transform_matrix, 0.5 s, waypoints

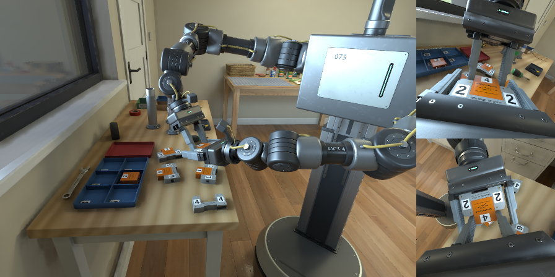R 539 -316 111, 0 59 -81, 100 0 0, 45. L 539 -321 98, 0 -96 -26, -100 0 0, 102. Camera 1023 124 445, -69 -58 -43, -65 76 3
right matrix: 0.003 1.000 0.000 0.539 0.809 -0.003 0.588 -0.316 0.588 -0.002 -0.809 0.111; gripper: 0.045
left matrix: 0.000 -1.000 0.001 0.539 -0.265 -0.001 -0.964 -0.321 0.964 0.000 -0.265 0.098; gripper: 0.102

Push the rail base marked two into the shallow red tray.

right matrix: 0.041 0.999 0.021 0.542 0.813 -0.046 0.580 -0.368 0.580 -0.006 -0.814 0.105; gripper: 0.035
left matrix: 0.000 -1.000 0.000 0.540 -0.264 0.000 -0.965 -0.254 0.965 0.000 -0.264 0.119
